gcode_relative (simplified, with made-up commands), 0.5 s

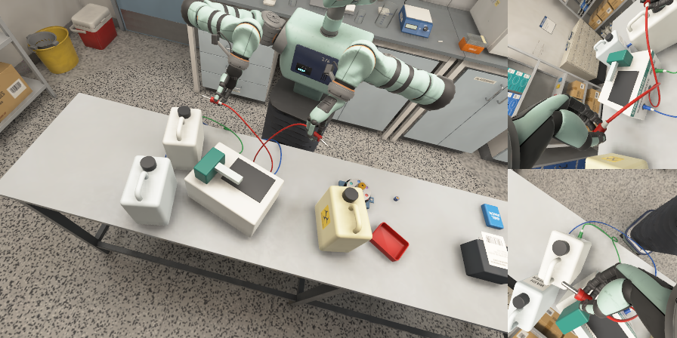R 526 -202 283, 93 -4 -36, -36 -6 -93, 10, tips 13 28 105, 20 50 106, 5 51 104. L 537 116 329, 1 22 -97, -90 42 8, 10, tips 13 -27 105, 21 -49 106, 6 -50 105. Base. Camera 1042 106 853, -51 -15 -85, -43 89 11

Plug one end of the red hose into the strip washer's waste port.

T1 G91 G1 X3.0 Y0.8 Z-1.2 A0.0 B0.0 C0.0 S0.0
T2 G91 G1 X3.0 Y0.8 Z-1.5 A0.0 B0.1 C0.0 S0.0
M100 (base) -0.3 -0.3 0.0
